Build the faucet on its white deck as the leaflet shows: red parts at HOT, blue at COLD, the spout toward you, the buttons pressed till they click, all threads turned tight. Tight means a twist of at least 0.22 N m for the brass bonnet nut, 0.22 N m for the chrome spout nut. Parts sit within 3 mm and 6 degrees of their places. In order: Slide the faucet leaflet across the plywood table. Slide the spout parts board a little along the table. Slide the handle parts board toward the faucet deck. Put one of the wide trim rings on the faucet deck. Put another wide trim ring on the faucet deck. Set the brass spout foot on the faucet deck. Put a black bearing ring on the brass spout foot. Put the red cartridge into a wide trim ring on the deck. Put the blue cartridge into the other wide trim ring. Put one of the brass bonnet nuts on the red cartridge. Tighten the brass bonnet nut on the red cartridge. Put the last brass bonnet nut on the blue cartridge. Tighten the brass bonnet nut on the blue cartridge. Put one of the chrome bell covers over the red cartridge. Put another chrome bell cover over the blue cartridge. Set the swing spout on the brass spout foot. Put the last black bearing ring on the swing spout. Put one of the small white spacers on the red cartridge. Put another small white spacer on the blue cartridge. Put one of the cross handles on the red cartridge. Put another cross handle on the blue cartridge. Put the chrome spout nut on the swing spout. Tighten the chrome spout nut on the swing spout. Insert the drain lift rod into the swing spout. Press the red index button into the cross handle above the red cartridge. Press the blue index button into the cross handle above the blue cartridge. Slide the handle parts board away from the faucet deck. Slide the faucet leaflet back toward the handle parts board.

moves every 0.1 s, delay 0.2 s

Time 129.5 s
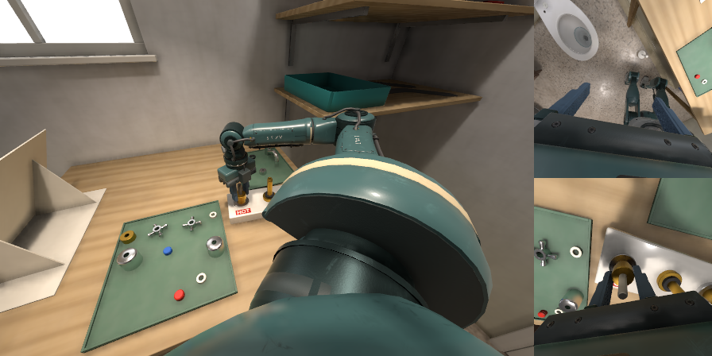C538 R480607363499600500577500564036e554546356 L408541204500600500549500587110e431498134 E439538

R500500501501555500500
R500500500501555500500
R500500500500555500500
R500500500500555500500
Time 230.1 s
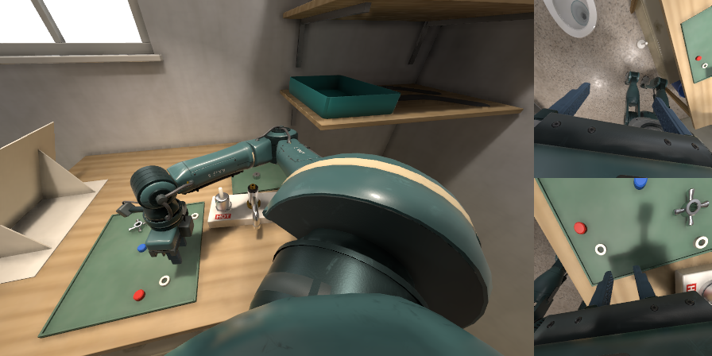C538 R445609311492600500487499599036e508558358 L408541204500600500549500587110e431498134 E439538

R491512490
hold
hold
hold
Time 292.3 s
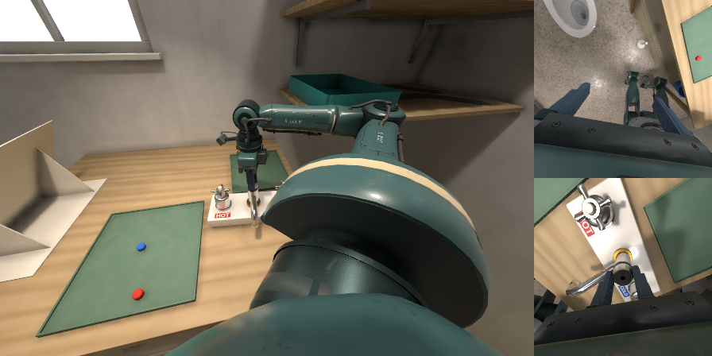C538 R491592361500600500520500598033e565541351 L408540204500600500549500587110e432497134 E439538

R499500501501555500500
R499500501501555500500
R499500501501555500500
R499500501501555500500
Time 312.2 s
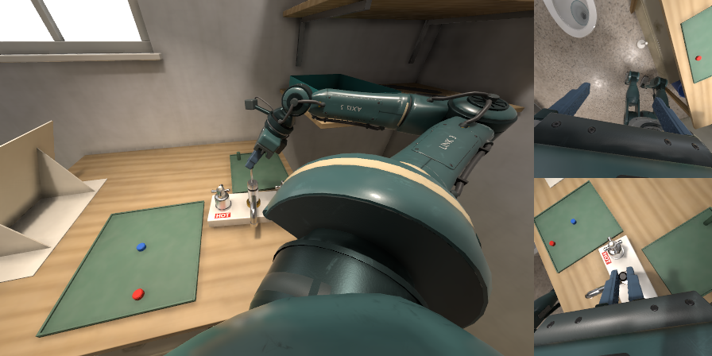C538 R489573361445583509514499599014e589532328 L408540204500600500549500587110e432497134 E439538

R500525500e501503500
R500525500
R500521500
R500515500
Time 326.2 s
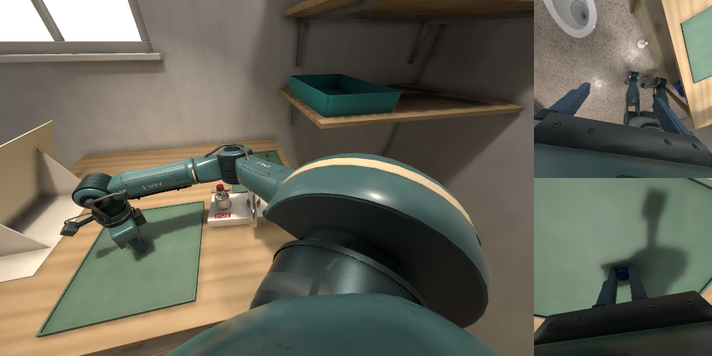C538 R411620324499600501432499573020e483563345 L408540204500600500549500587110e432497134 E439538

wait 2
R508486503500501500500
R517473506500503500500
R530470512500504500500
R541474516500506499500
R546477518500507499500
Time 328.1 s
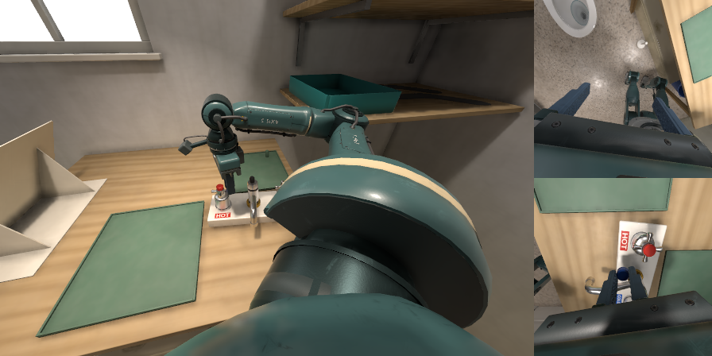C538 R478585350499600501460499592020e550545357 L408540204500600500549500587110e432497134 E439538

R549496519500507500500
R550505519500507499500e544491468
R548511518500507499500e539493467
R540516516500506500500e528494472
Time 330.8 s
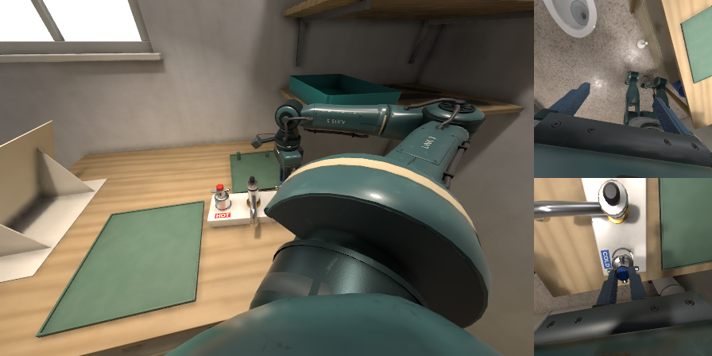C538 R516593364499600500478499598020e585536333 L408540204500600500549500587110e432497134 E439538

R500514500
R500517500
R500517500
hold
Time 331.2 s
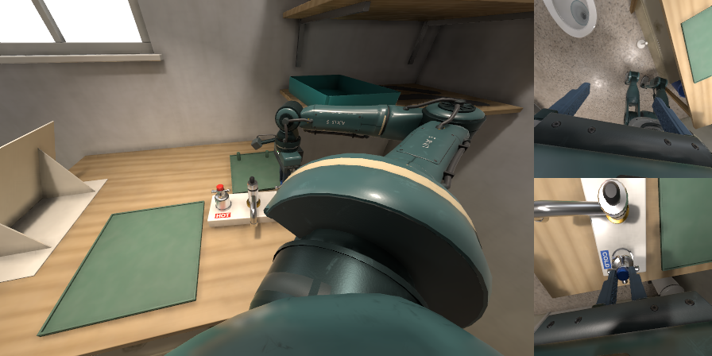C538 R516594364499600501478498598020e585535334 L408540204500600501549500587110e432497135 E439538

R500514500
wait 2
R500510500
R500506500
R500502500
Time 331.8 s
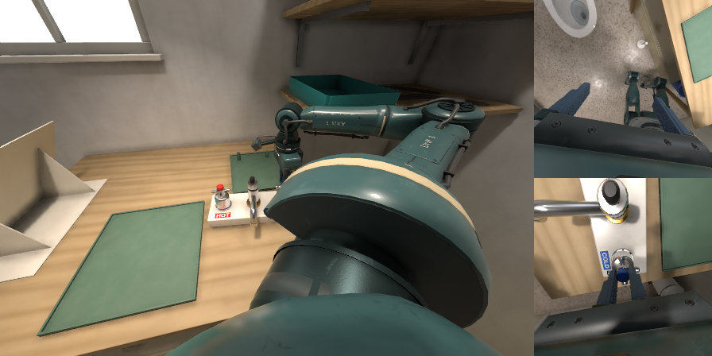C538 R516595364499600501478498598020e585535334 L408540204500600501549499587110e432497135 E439538

R500498500
hold
hold
hold
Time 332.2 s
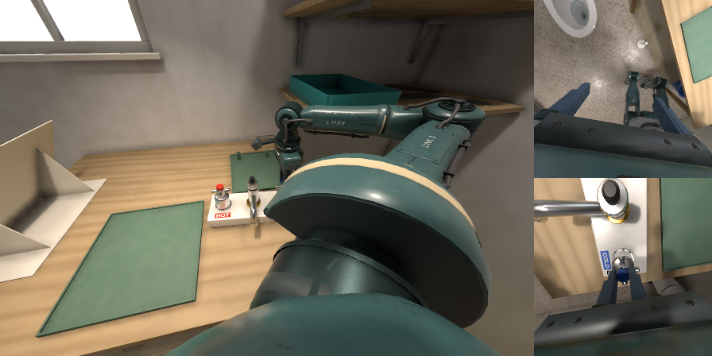C538 R516594363499600500478499598020e585535333 L408540204500600500549500587110e432497134 E439538

hold
R500499500500500499510
R499497500
R497486497500500500500
R492475493500500501492
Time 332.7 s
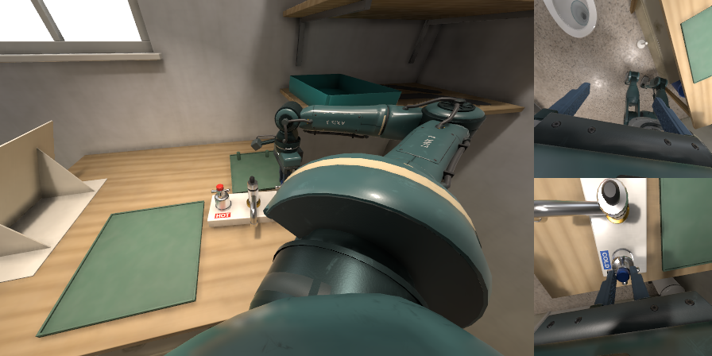C538 R516594364499600501478499598029e585535333 L408540204500600500549500587110e432497134 E439538

R479478481501500502500e493507509
R465489471502500502500
R459497466503500503500
R459502465503500503500
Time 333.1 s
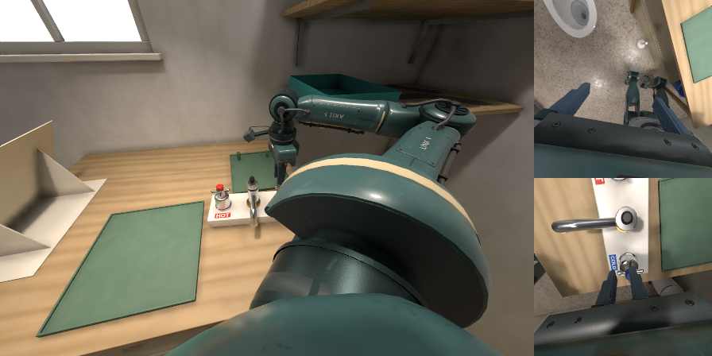C538 R509586358497600502478497598022e583536335 L408540204500600500549500587110e432497134 E439538

R459504464503500504500
R458505465503500504500
R458507465502500503500
R459510465502500503500
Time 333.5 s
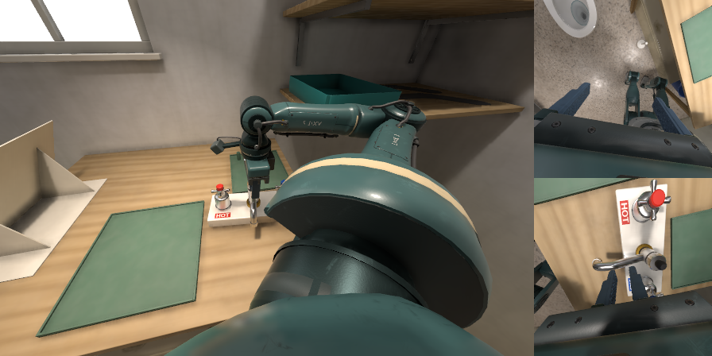C538 R491586343493599507478491597022e571539346 L408540204500600500549500587110e432497134 E439538

R460512466502500504500
R460513466503500504500e438516517
R460514466503500503500e435515512
R460514466503500503500
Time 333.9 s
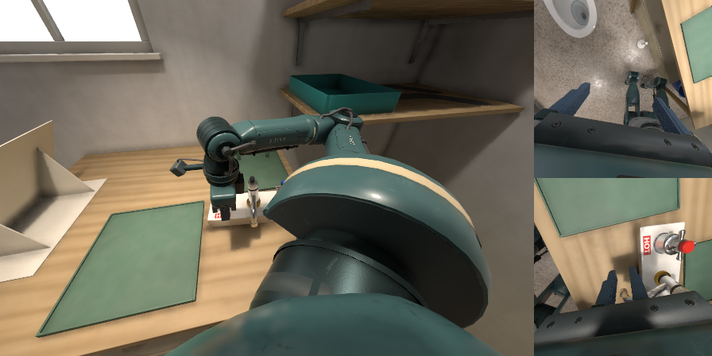C538 R473591328488599511479487597022e547546358 L408540204500600500549500587110e432497134 E439538

R460515466502500503500
R460515466502500504500
R460514466503500504500
R460513465503500504500
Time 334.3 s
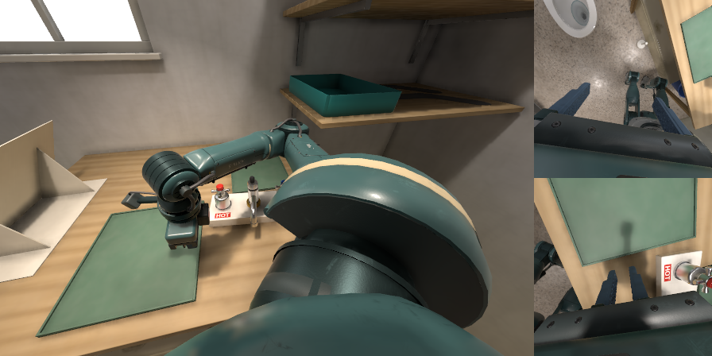C538 R455597313484597515480482596022e518553360 L408540204500600500549500587110e432497134 E439538

R461514465503500503500
R461515466503500503500
R460515467503500504500
R462516468502500504500
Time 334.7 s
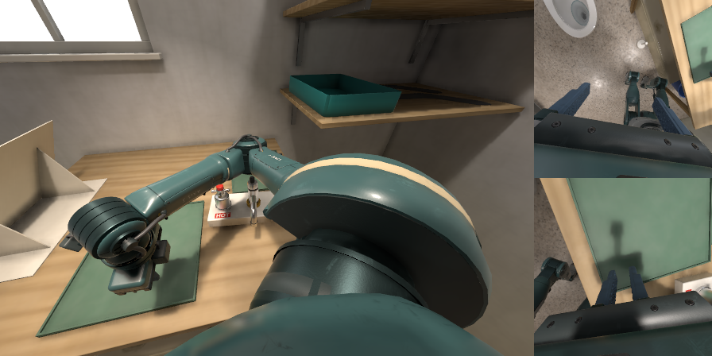C538 R438603298479596520481476595022e492560351 L408540204500600500549500587110e432497134 E439538

R468518473502500503500
R476519480
R487512489
R496504497500499501500
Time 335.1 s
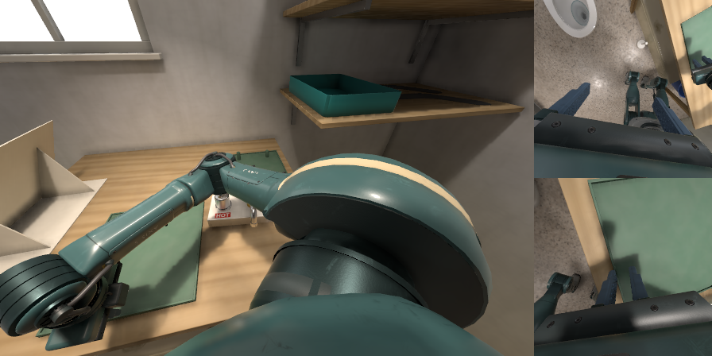C538 R423610285475594524483471594022e475565338 L408540204500600500549500587110e432497134 E439538

hold
R501500501
hold
hold
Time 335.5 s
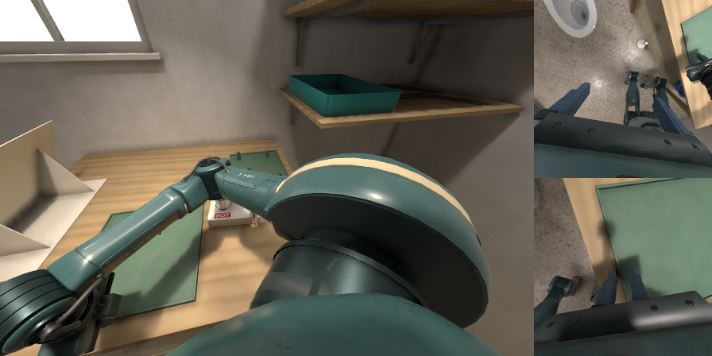C538 R421613283474594524482471594022e472566335 L408540204500600500549500587110e432497134 E439538

hold
R500510500
R500518500
R500518500
R500513500
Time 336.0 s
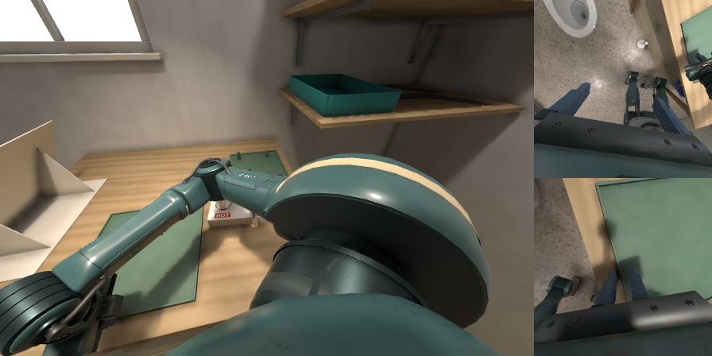C538 R421615283475594524482471594022e473567335 L408540204500600500549500587110e432497134 E439538

R500508500
hold
hold
R500499500500500500478
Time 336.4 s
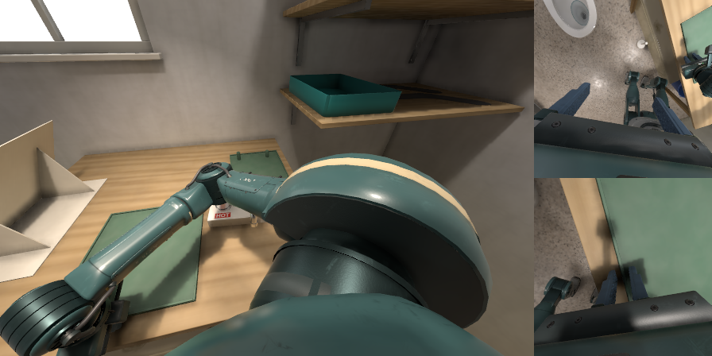C538 R421620283474594524482471594022e474570334 L408540204500600500549500587110e432497134 E439538

hold
hold
hold
hold
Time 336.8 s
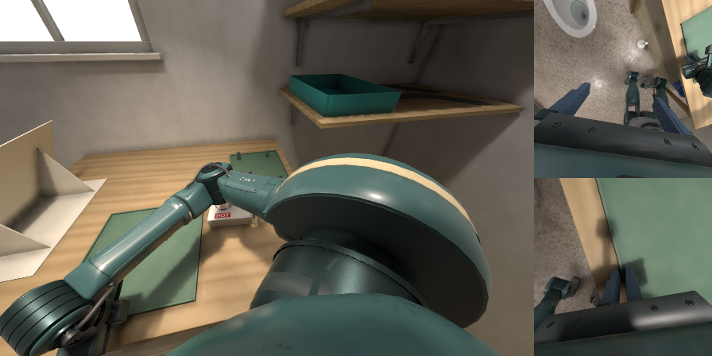C538 R421620283474594524482471594007e474569335 L408540204500600500549500587110e432497134 E439538

hold
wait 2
R499500507
R497500516
R494500527
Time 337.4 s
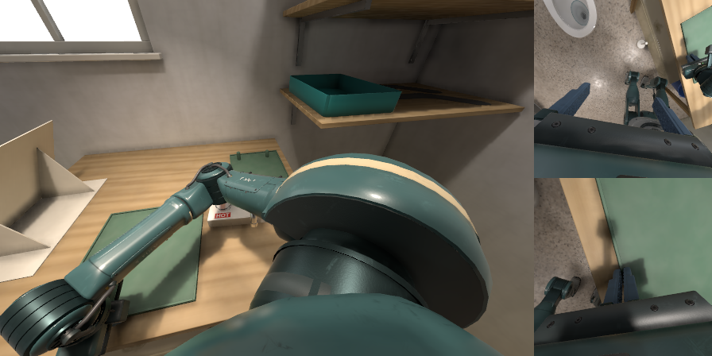C538 R421620284475594524482471594005e474569335 L408540204500600500549500587110e432497134 E439538

R493500533
R493500536
R493500537
R492500537
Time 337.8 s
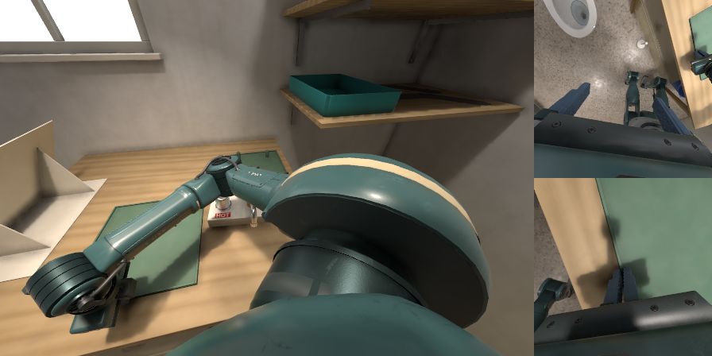C538 R419620294475594523482472594005e478568340 L408540204500600500549500587110e432497134 E439538

R492500537
R492500537
R493500536
R493500537
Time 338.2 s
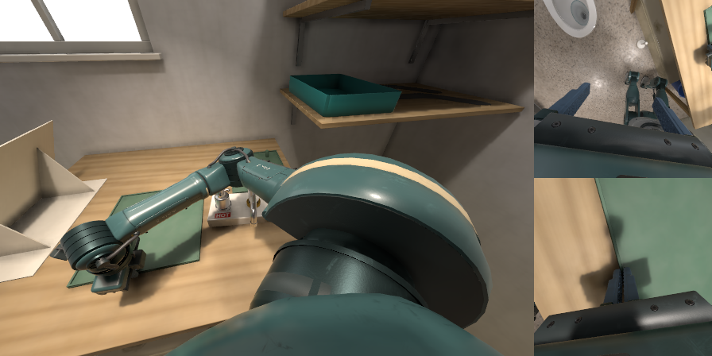C538 R416620309475594523482472594005e485565346 L408540204500600500549500587110e432497134 E439538

R493500537
R492500537
R493500536
R493500537e508493506
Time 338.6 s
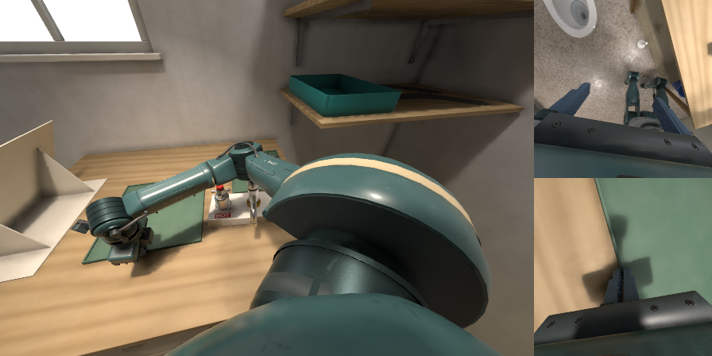C538 R413620323475594523482472594005e490563349 L408540204500600500549500587110e432497134 E439538

R493500536e504493504
R493500536
R493500536
R493500536
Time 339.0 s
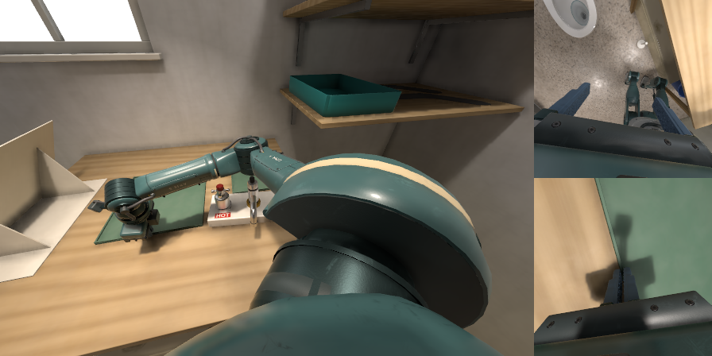C538 R410620338475594523482472594005e493561352 L408540204500600500549500587110e432497134 E439538

R493500536
R493500535
R494500536
R495500536
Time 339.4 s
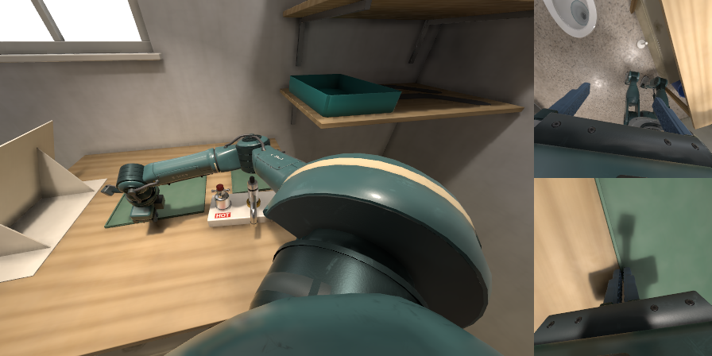C538 R407620353475594523482472594005e494560352 L408540204500600500549500587110e432497134 E439538

R498500535
R502499535
R506499536
R508500536
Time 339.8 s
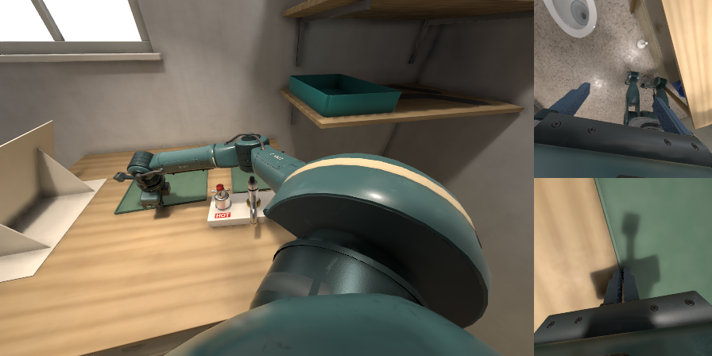C538 R405620367475594523482472594005e494560352 L408540204500600500549500587110e432497134 E439538

R509500535
R509500534
R509500534
R509500534
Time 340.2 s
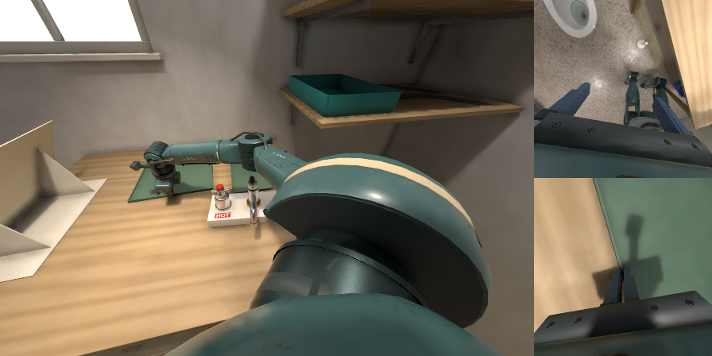C538 R409620382474594523481472594006e496559353 L408540204500600500549500587110e432497134 E439538

R508500532
R507500527
R505500521
R503500512
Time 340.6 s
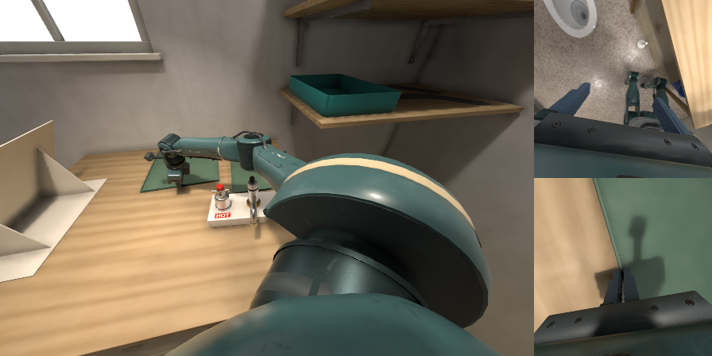C538 R412620395474594523481472594006e495559353 L408540204500600500549500587110e432497134 E439538

R501500505
R500500501
hold
R500500499500501500514
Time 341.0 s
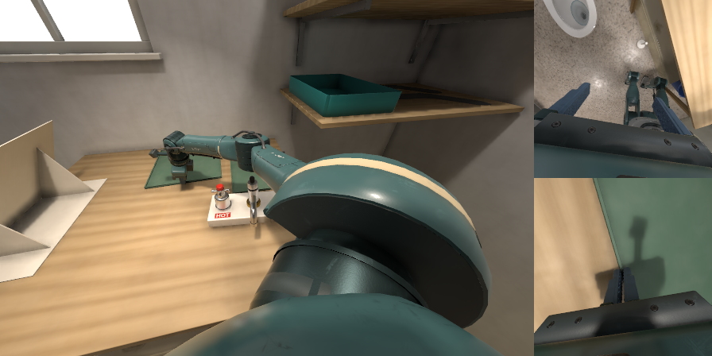C538 R413620400474594523481471594005e494559352 L408540204500600500549500587110e432497134 E439538

R500500500
hold
hold
R500498499
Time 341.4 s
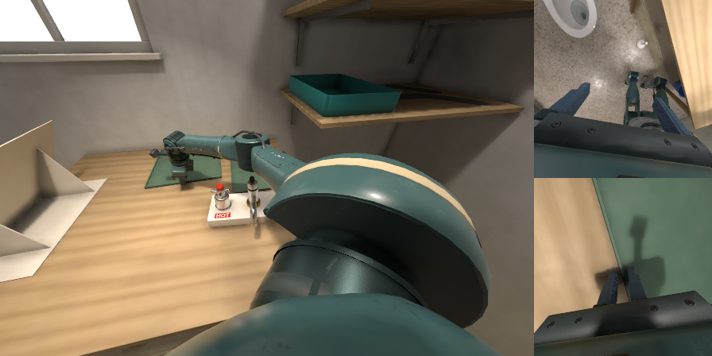C538 R413620400474594524482471594019e494559352 L408540204500600500549500587110e432497134 E439538

R502486496500498498500
R504474493500495495500
R507472488500491493500
R510477483500487490500
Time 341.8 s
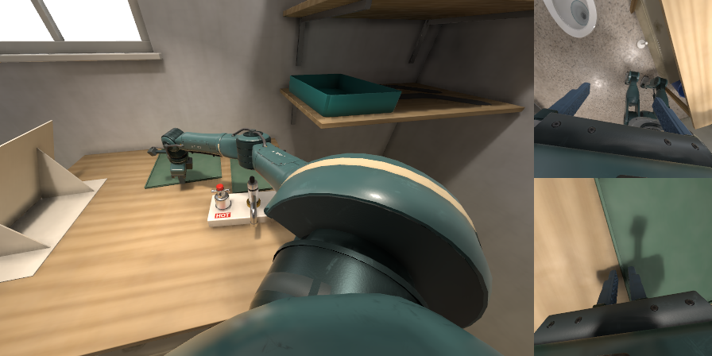C538 R414615399476594523479472594019e494558353 L408540204500600500549500587110e432497134 E439538

R512482482500486489500
R512484482501486489500
R512485482502485489500
R512486482502485488500
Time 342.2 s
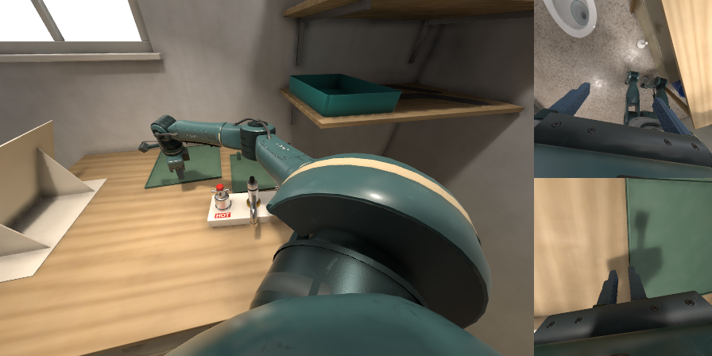C538 R418606392486597520459476588019e497552355 L408540204500600500549500587110e432497134 E439538

R512486482503486489500
R511487482504486489500
R512486483504486490500
R511486484505486490500
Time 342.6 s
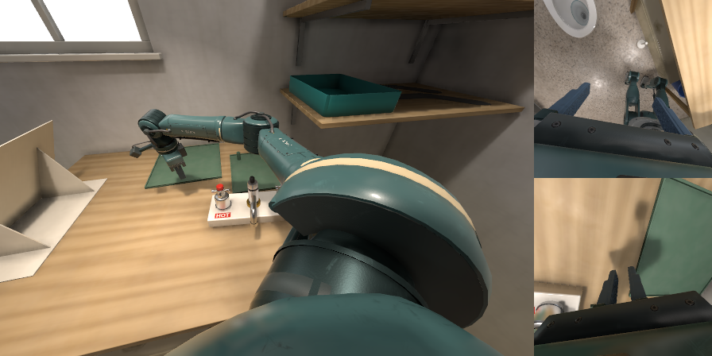C538 R424600384497597523437480575019e499548356 L408540204500600500549500587110e432497134 E439538

R511486484505486490500
R510486483506486491500
R511486484507486491500
R511485484507486491500
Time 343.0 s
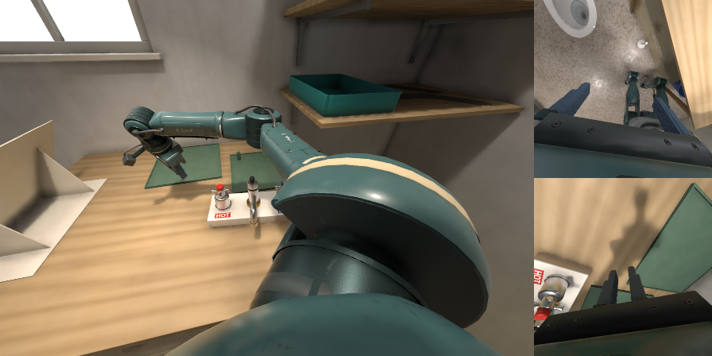C538 R428593377506595531420486558019e500545357 L408540204500600500549500587110e432497134 E439538

R510485484507486492500
R510486484508486493500
R509485485508485493500
R509485485509486493500
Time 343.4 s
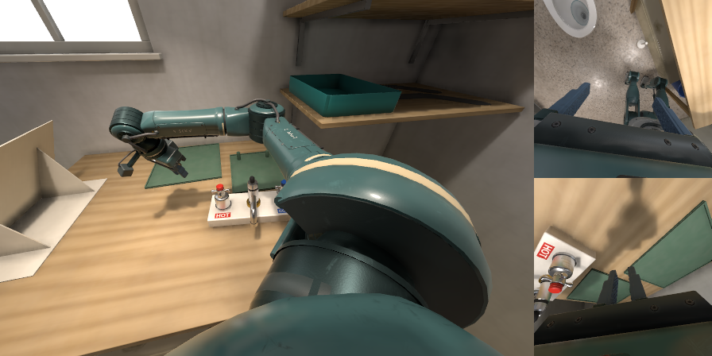C538 R433587369509590543408491538019e502541357 L408540204500600500549500587110e432497134 E439538

R509485484509486494500e504484500
R508485484509486495500e503480499
R507486486509488496500e502480498
R506490489507490497500e502483498
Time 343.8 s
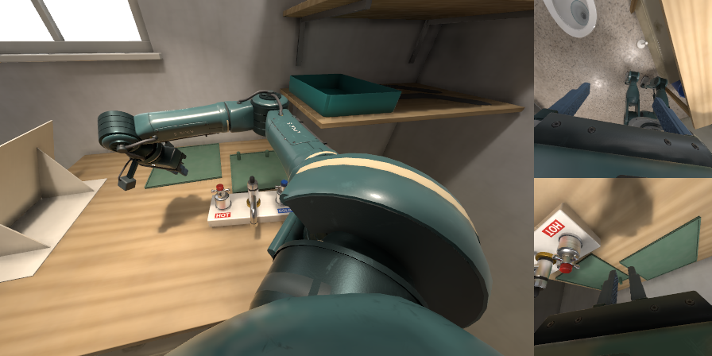C538 R437580363506582557401496516019e504537357 L408540204500600500549500587110e432497134 E439538

R503495494504494498500e502490499
R501498498
R500500500
hold
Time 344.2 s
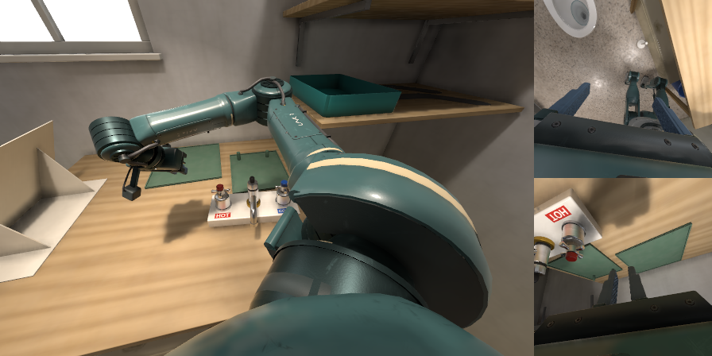C538 R439577359502576565400499503019e505530357 L408540204500600500549500587110e432497134 E439538

B501501501
B505504508
B510509517
B511510520
B508507513
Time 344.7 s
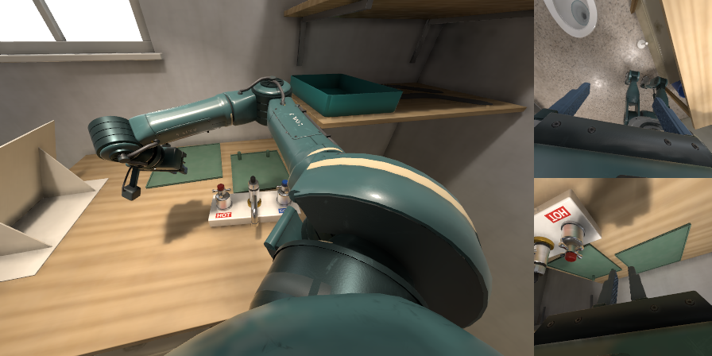C538 R439577359502576565400499503019e504530357 L408540204500600500549500587110e431497134 E439538

B506505511
B509507517
B511509521
B509507514
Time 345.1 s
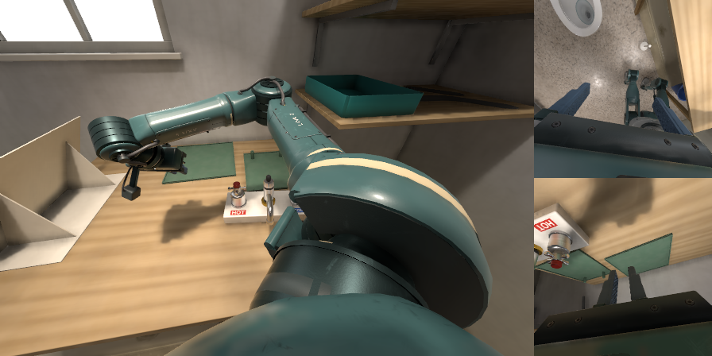C538 R439577359502576565400499504019e505530357 L408540204500600500549500587110e432497134 E440538

B507505510
B510507515
B512509520
B509506514
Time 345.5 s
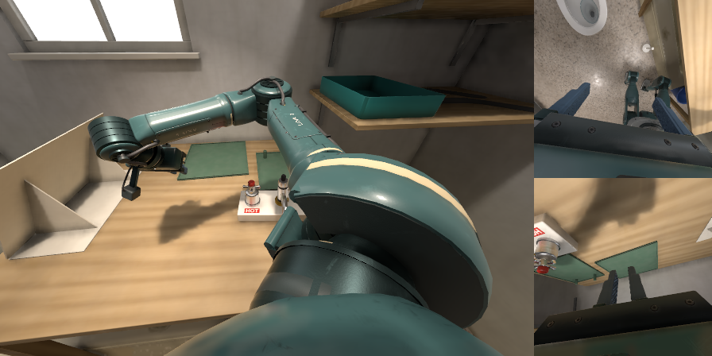C538 R439577359502576565400500504019e505530357 L408540204500600500549500587110e432497134 E440538

B507505510
B510507515
B512508520
B509506515
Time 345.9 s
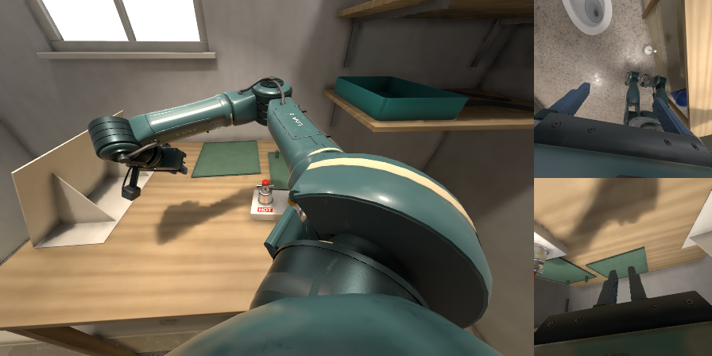C538 R439577359502576565400500504019e505530357 L408540204500600500549500587110e432497134 E440538

B507504511
B510506515
B513508519
B510506514
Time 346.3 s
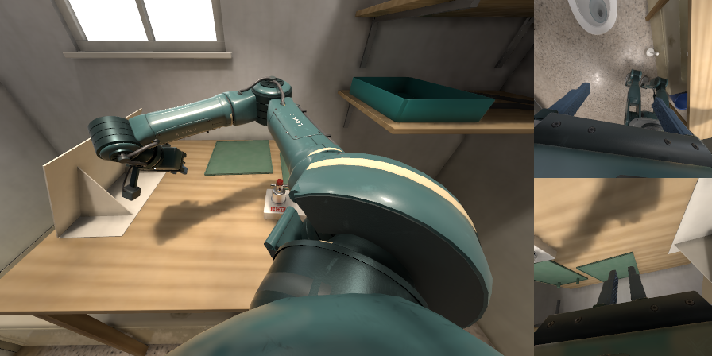C538 R439577359502576565400500504019e505530357 L408540204500600500549500587110e432497134 E440538

B508504510
B510505515
B513507519
B510505513
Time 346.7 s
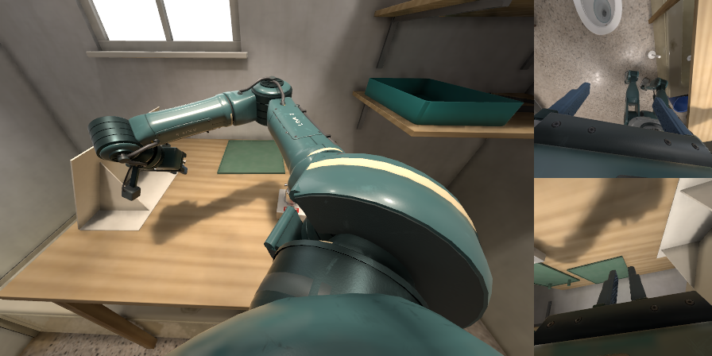C538 R439577359502576565400500504019e505530357 L408540204500600500549500587110e432497134 E440538

hold
hold
hold
hold
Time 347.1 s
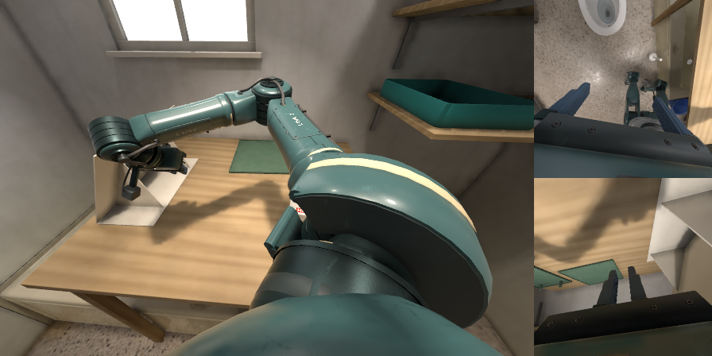C538 R439577359502576565400500504019e505530357 L408540204500600500549499587110e432497134 E440538

hold
hold
R500496501498505500500e496492497
R498491502496511499521e491485494
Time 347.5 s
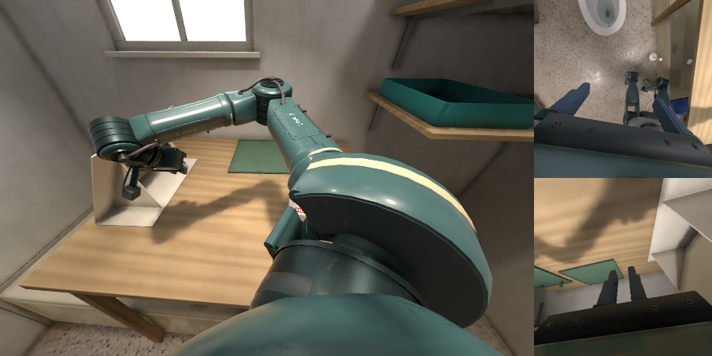C538 R439577359502576565400500504019e505530357 L408540204500600500549500587110e432497134 E440538

R497487502494515499500e489481492
R497486503493516499500e488479490
R497486503493517499500e488478489
R496486502493517500500e488478488
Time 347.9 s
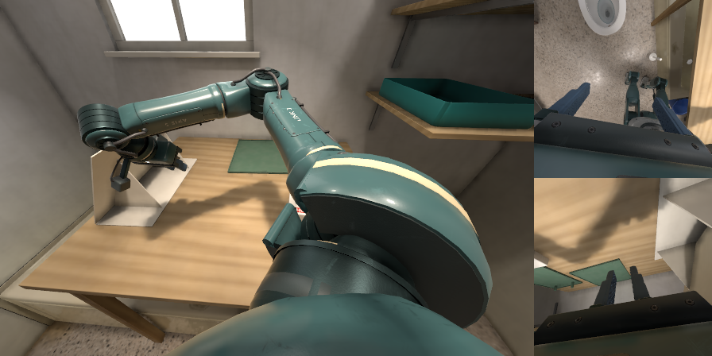C538 R439573359511579560402501517030e502524355 L408540204500600500549500587110e432497134 E439538

R496487502493517501500e489480488
R496488502493517501500e490487490
R496489502493517501500e490495493
R496490502493517501500e490495492
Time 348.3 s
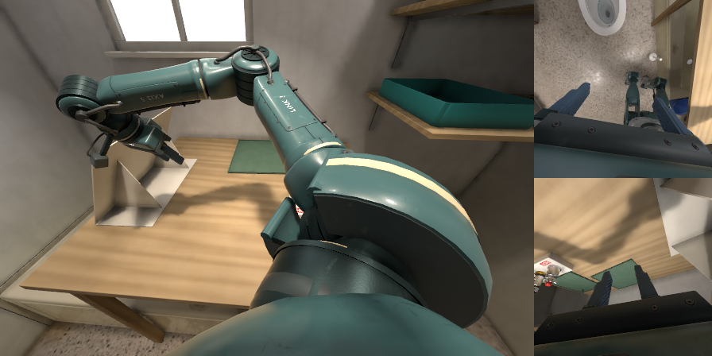C538 R437568360525585546409504542040e497515350 L408540204500600500549500587110e432497134 E439538

R495491502493517502500e490494491
R495491502494517503500e491497494
R495493502494517503500e491501496
R494494502494517503500
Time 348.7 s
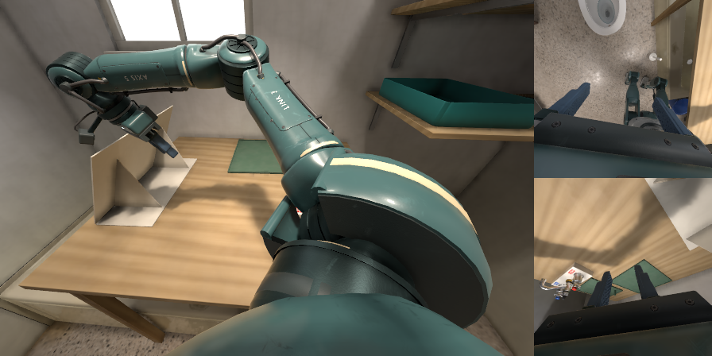C538 R435563361533590528423508563040e492512346 L408540204500600500549500587110e432497134 E439538

R494495502494517503500
R494494502494517504500
R494495502494517504500
R493496502495517504500
